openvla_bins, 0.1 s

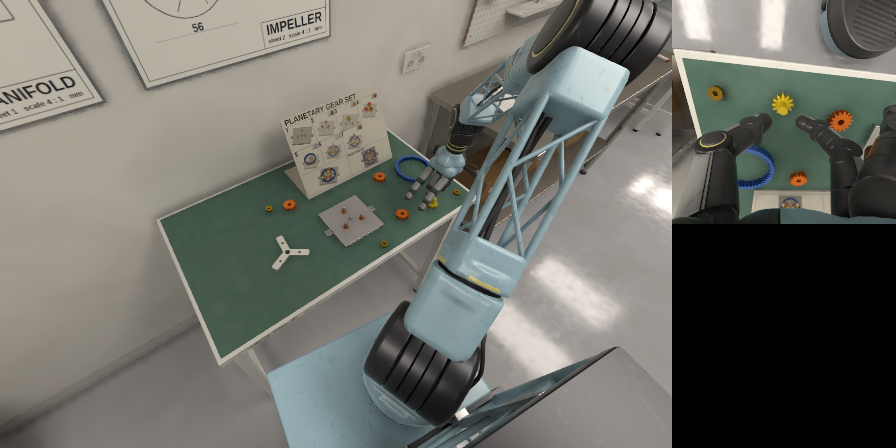R 360 -121 1079, -4 63 77, -78 46 -42, 31, tips 0 -28 176, 30 124 157, 0 26 178, -30 125 157. Camera 868, 0 -61 -79

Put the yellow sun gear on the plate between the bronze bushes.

128 128 128 128 128 128 51 128 128 128 128 128 128 128 128 128 128 128 128
